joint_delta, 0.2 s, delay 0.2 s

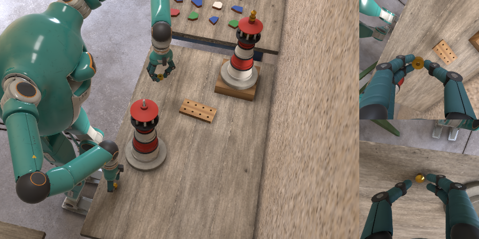R joints 74 80 -87 129 73 -65 -31, 333 -277 48, 0 0 -100, -18 98 0, 30, tips 0 -24 145, 12 23 146, -12 23 147. L joints 117 61 -93 113 -72 76 106, 412 124 246, 0 0 -100, 83 55 0, 17, tips 0 17 145, 12 -17 147, -12 -16 147. Torso joints 468. Base. Camera 683 -942 1504, -10 57 -82, 97 23 4

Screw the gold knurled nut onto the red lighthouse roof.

R500501500501500500500499t500500500i500500500m500500500 L573393535380579557640485t500489496i500509497m500509497 B500500500
